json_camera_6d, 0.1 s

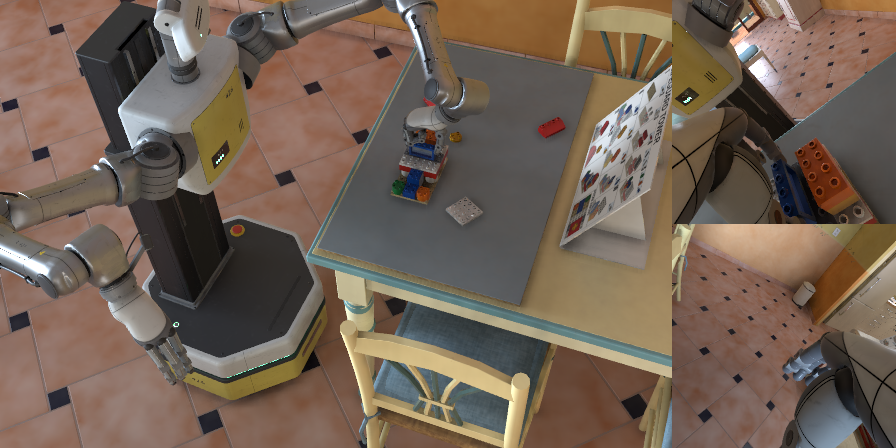R -310 227 1548, 7 62 78, 64 57 -51, 104, tips 9 -10 133, 25 112 135, 7 113 135, -11 113 131. L 212 -193 2074, 7 63 77, 92 26 -29, 38, tips 13 -14 134, 17 -87 135, 7 -48 68, -11 -47 60. Base. Camera 1608, -7 -62 -78
{"right": {"position": [-0.310, 0.227, 1.548], "rotation": [0.763, -0.537, 0.360, 0.642, 0.568, -0.514], "gripper": 0.104, "thumb": [0.009, -0.010, 0.133], "index": [0.025, 0.112, 0.135], "middle": [0.007, 0.113, 0.135], "ring": [-0.011, 0.113, 0.131]}, "left": {"position": [0.212, -0.193, 2.074], "rotation": [0.381, -0.732, 0.565, 0.922, 0.258, -0.288], "gripper": 0.038, "thumb": [0.013, -0.014, 0.134], "index": [0.017, -0.087, 0.135], "middle": [0.007, -0.048, 0.068], "ring": [-0.011, -0.047, 0.060]}, "base": [0.000, 0.000, 0.000]}

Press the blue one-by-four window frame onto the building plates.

{"right": {"position": [-0.310, 0.227, 1.548], "rotation": [0.763, -0.536, 0.360, 0.642, 0.568, -0.515], "gripper": 0.104, "thumb": [0.009, -0.010, 0.133], "index": [0.025, 0.112, 0.135], "middle": [0.007, 0.113, 0.135], "ring": [-0.011, 0.113, 0.131]}, "left": {"position": [0.213, -0.193, 2.074], "rotation": [0.377, -0.732, 0.567, 0.924, 0.253, -0.287], "gripper": 0.022, "thumb": [0.015, -0.045, 0.128], "index": [0.020, -0.054, 0.128], "middle": [0.007, -0.048, 0.068], "ring": [-0.011, -0.046, 0.061]}, "base": [0.000, 0.000, 0.000]}
